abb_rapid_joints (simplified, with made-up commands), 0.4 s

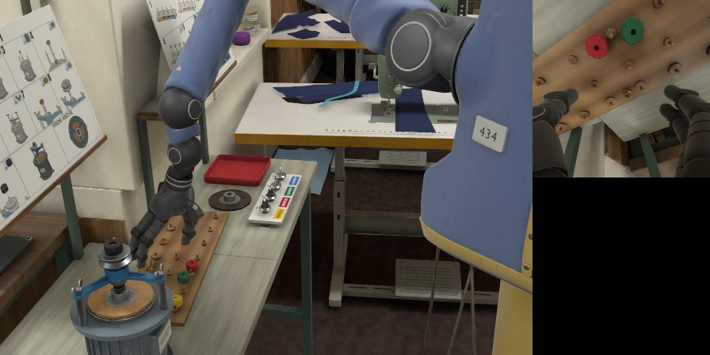R joints 20 109 -63 124 -40 -24 98, 377 -746 66, 17 -25 -95, 98 16 14, 125, tips 0 -75 177, 15 72 179, -15 71 178. Torso joints 746. Base. Camera 1063 538 936, -55 -71 -44, -78 63 -4
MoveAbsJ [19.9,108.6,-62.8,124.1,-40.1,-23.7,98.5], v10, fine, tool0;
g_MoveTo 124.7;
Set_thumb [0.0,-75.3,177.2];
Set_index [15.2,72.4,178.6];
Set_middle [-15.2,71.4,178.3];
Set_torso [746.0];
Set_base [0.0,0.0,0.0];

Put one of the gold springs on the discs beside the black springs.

MoveAbsJ [18.8,111.2,-65.2,121.3,-31.2,-13.2,69.4], v30, fine, tool0;
g_MoveTo 98.6;
Set_thumb [0.0,-64.7,177.2];
Set_index [15.2,54.6,178.5];
Set_middle [-15.2,54.0,178.3];
Set_base [0.0,-0.1,0.0];
